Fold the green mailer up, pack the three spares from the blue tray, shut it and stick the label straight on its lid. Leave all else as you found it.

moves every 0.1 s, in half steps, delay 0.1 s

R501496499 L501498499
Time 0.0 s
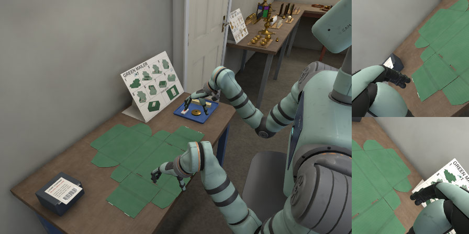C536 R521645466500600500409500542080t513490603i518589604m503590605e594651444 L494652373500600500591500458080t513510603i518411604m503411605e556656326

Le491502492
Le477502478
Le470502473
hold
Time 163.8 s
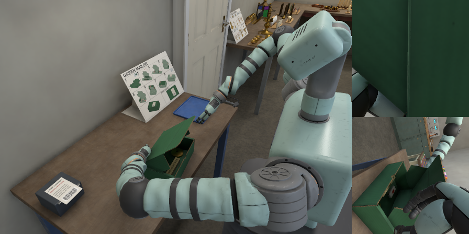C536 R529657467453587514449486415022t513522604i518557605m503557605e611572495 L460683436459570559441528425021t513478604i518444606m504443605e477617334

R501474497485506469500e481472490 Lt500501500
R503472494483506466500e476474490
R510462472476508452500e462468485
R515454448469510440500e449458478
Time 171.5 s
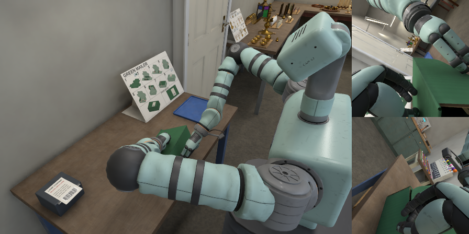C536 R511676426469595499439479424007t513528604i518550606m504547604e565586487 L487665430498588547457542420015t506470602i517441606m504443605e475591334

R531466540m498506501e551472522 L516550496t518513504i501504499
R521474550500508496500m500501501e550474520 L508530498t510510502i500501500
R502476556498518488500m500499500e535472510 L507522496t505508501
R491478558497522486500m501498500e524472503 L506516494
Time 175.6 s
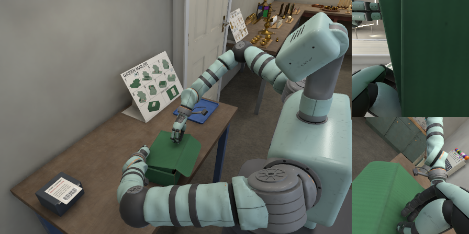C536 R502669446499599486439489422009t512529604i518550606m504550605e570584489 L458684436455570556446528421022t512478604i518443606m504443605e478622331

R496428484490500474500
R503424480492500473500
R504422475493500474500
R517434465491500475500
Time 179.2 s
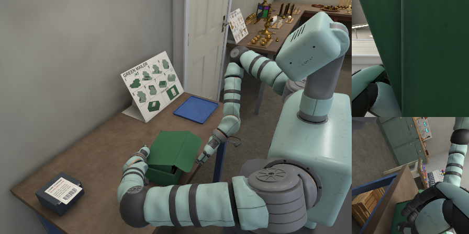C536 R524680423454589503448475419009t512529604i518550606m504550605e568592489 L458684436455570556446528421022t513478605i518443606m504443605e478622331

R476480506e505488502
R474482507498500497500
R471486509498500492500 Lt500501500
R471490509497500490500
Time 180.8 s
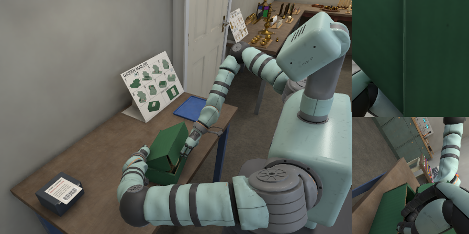C536 R509676428469595497444479420008t512528604i518550606m503549605e567586488 L458684436455570556446528421022t512478604i517443605m504443605e478621332

R497496499 Lt502486496i500508498m500505498
Rm500502500 Lt501491498i500506499
Lt500499500i500501500m500500501
Rm500503501 L504498500t500506502i500497501m500497501
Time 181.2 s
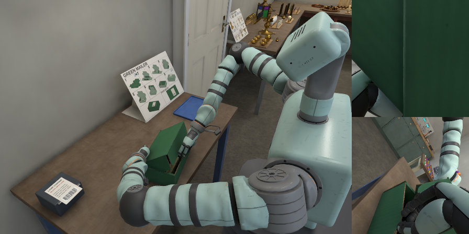C536 R508675429471596497444480420008t512528604i518550606m504549605e567586488 L458684435456570556445528421004t513466601i517450603m504448603e478621332

L504498500502500508500t500508502i500496501m500497501
R500498500501498502500 L503496501506500515500
R502498499502498503500m499503501 L502496499509498520500t500505501i500497501
R502496499501500506500m499503501 L503496498508498523500m500499501
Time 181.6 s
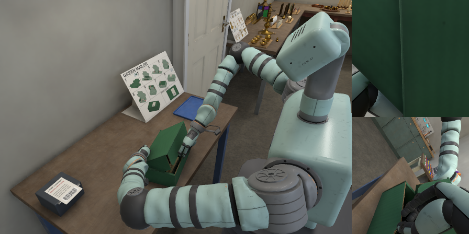C536 R508676429471596497444480419008t512528604i518550606m504550605e567586488 L458683436452567557444527422013t513472603i517447604m504445605e478623330

R501496497501500506500 L503496498509500525500
R502498499503500505500 L503498498511500524500
R503498498504500507500 L503500498510498522500t501502501i500499500
R504496495502500508500 L503502496510498522500
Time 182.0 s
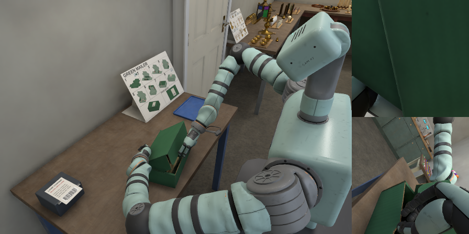C536 R508676429467594498445479419009t512528604i518550606m503550605e568587488 L458681436443556560440522423018t512475604i517445605m503444605e481632326

R503496498501500506500 L503502496507498517500
hold
hold
hold
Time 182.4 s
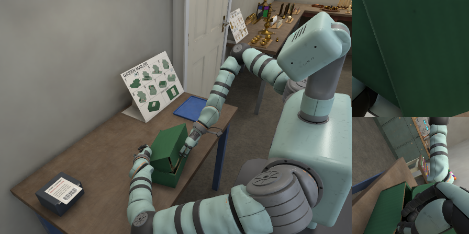C536 R508675429463593499446478419009t512528604i518550606m503551606e568588489 L458681436439550561439519423020t512477604i517445605m503444605e483636324

R497496499496500489500m500501500 L503504498506500506500
R496496500491500475500 L503504498505500509500
R494496501492500473500 L505504497505500513500
R494496501493500479500 L505502497507500517500
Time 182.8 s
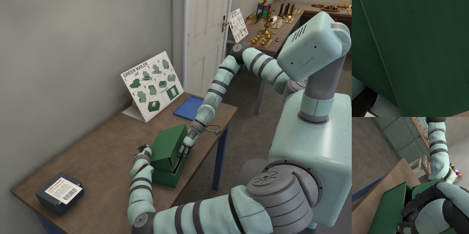C536 R508676429474597495444481419009t512528604i518550606m503551605e568587488 L458680436438548562438518423020t512477604i517444605m503444605e484637324

L507498496511500519500
R500496500501500502500 L509498495510498522500
R502496499503500510500 L509498495510498522500
R502496499505500513500m500501501 L511500496510498522500
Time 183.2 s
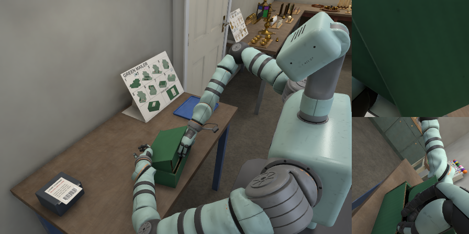C536 R508676429479598493444482419009t512528604i518550606m504550605e567586488 L458679436433539563436514424020t512477604i517445605m503444605e487642323

R503496498506500515500 L511500496509500520500
R503496498505502513500 L507502496507500517500
R502496499502502508500m499502500 L505504497505498513500
hold
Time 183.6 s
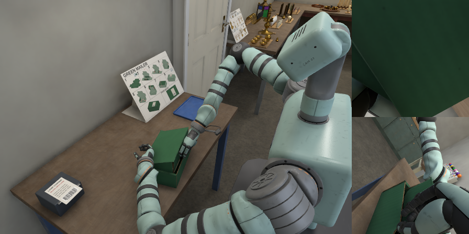C536 R508676429470595497445480419008t512528604i518550606m504550606e568587488 L459678436430530565435511425020t513477604i517444605m503444605e490647321

hold
R504498500500498500500
R512498498500496500500m499502501
R525496495e505494502
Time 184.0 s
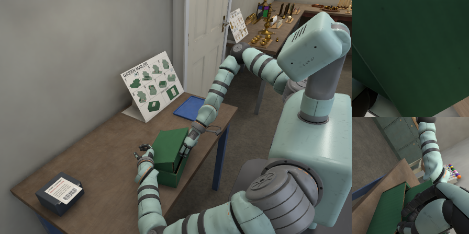C536 R509676428470595496446480418009t512528604i518550606m504550605e568587489 L459678436430530564435510424020t513477604i517444605m503444605e491648321

R535488492
R530456497498500497500
R520424507497500490500m500499500
R499416514498500485500
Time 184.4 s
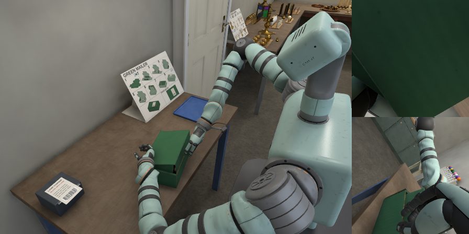C536 R515669428472596495446480418009t512528604i518550606m503551606e571582489 L459678436429529565435510425020t512477604i517444605m503444605e491648321

R477426517502502483500
R454448521504502482500 L503502496
R440474524505502484500m501500500
R441502526
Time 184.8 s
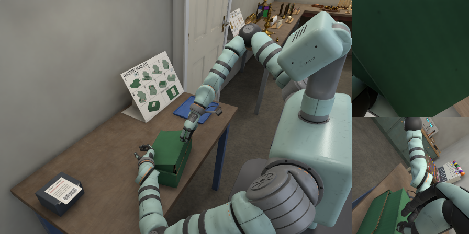C536 R508656433484599497443488418009t512528604i518550606m503550606e573567485 L459678435429529565435510425020t512477604i517444605m503444605e491648321

R453520522501500497500
R475518512
hold
R502498499
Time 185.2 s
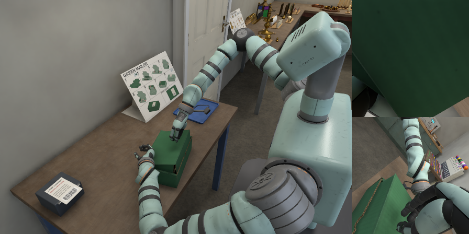C536 R500659436487599497443490418009t512528604i518550606m504550606e567571484 L459678435429529564435510424020t512477604i517444605m503444605e491648321

hold
R502502499t500498500i500503500m500502500 Li500499500m500499500
R504522500t500492500i500508500m500508500 Lt500503500i500497501m500497500
R504542500501500502500t500487500i500514500m500513500 Lt500508500i500492501m500492500
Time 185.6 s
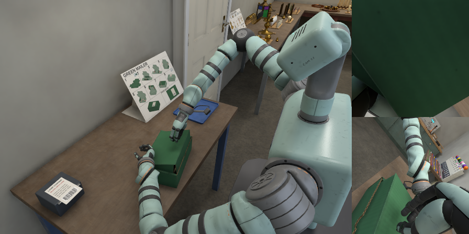C536 R500660436487599498443490418011t512528604i518551606m504551606e567572484 L459678435429529565435510424020t512477604i517444605m503444606e491648321

R508550498t500486500i500514500m500514500 L503500498t500511500i500489500m500490500
R510550497 L503494496503500501500t501510500i500491500m500491500
R510544497t501492500 L499474489500498491500t501508500
R506538499t501494500 L493454479495496478500
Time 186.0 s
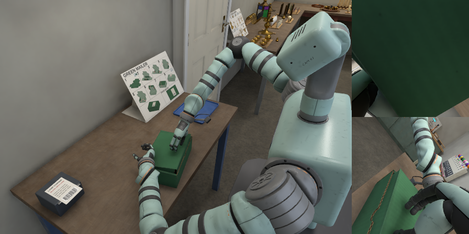C536 R501672436486599498443490418038t512515604i518566606m504566606e565579485 L459677435429530564435511424042t513488605i517433606m503433606e492649321

R503528498t501494500 L486444462498492467500t500501500
R503520498 L477446451504486461500t500499500
R503510498 L467462436514476463500
R503504501498500501500 L456482426523466467500
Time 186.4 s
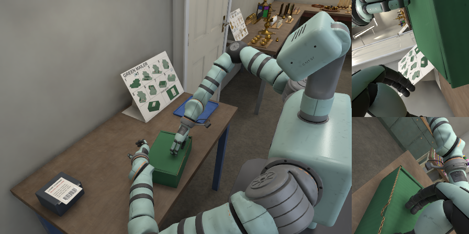C536 R502677436486599498443491418042t512512604i518566606m504567606e564584485 L455667426434547559447526419045t513490605i517432606m503432606e486640313

R500494509 L450494418528462468500e571580451
R499480519t502497501 L449496416531460469500e581580464
R498472526500504500500t501499501 L449496416532458471500e581572478
R497470531499510498500t500502500 L451494415530458472500
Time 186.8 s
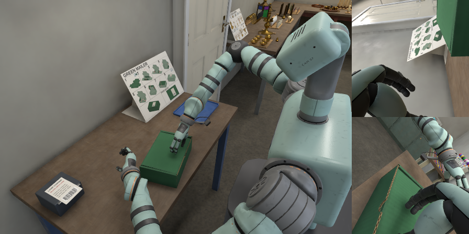C536 R501674439486599498443490419045t513509605i518566606m504567606e565584486 L444666408431553550480553417044t513489605i517432606m503432606e498653302

R492478539500516496500t500503500 L451496413529458470500
R486486544501522493500 L450496414529458470500
R482490549500528491500 L448498415529456470500
R479492553500530491500 L447498417529456470500
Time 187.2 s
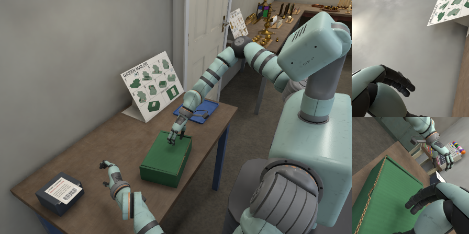C536 R499671448490599499432492427043t513511605i518566606m504567606e568580487 L433665389430559541518570431044t513489605i517432606m503432606e513664300

R479494553500530491500 L448502423529458470500
R481492552501528493500 L449508437526462469500
R482492554501528493500 L447524470523466471500
R482492549501528493500 L450536500520472475500
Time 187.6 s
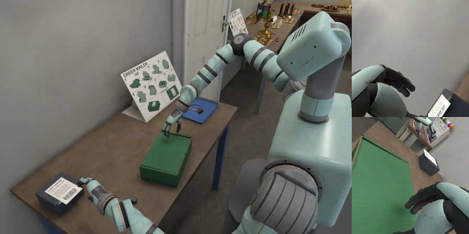C536 R494670460496600500417497444042t513512605i518566606m504567606e567577485 L421666374434567535551574456044t513489605i517432606m503432606e522671310

R490494531500518496500 L471526509512484484500
L492508507
R502496499 L503500501
L503498498498498501500
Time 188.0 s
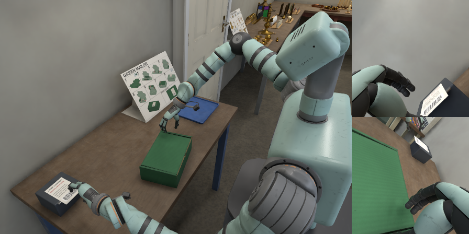C536 R492669465499600500411499454042t513512605i518566606m504567606e565575484 L416671376438570534562571467044t513489605i517432606m503432606e522671322

hold
hold
hold
hold
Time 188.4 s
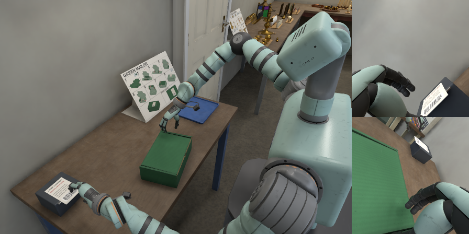C536 R492669465499600500411499454042t513512605i518566606m504567606e565575484 L416671376437571533562571467044t513489605i517432606m503432606e522671322

L490520508510500517500t500494500i500505500m500506500
L478540514518500533500t500489500i500511500m500512500
L474542515519500535500t500494499i500503499m500502499
L471532514517500531500t501481496i500512497m500506498
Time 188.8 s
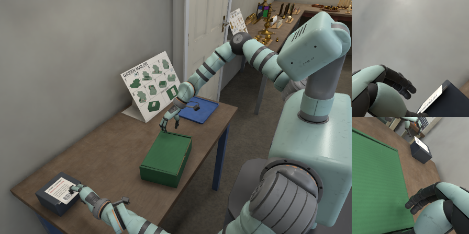C536 R492669465499600500411499454042t513512605i518566606m504567606e565575484 L412677378427557538550582473031t513483605i517439606m503439606e520670320

L473516513513500523500t500498500i500504500m500504500
L478502510508500514500t500499501m500504501
L490496506t500500501i500501500m500501500
Lt502481494i500513496m500506498
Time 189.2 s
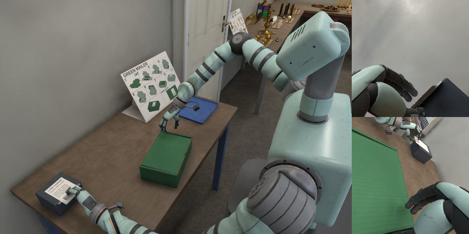C536 R492669465499600500411499454042t513512605i518566606m504567606e565575484 L406680381420542542537591480021t513477604i517444605m503443605e511666321

Lt500501500i501500500m500501500
Lt499506501i500496501
Lt499506503i500497502m500500501
Lt499499501i500503501m500504500
